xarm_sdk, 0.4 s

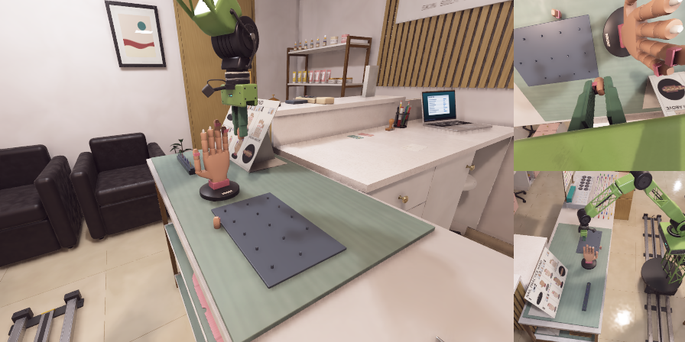R 919 170 210, 0 -1 -100, 11 99 -1, 17. Base. Camera 525 -340 362, 61 70 -37, 74 -67 -3
arm.set_servo_cartesian([918.6, 169.5, 209.8, -179.7, 0.2, 173.6])
arm.set_gripper_position(138)
base.move(0.0, 0.0, 0.0)

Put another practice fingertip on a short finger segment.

arm.set_servo_cartesian([891.4, 233.2, 266.6, -180.2, 0.0, 174.1])
arm.set_gripper_position(0)
base.move(0.0, 0.1, 0.0)
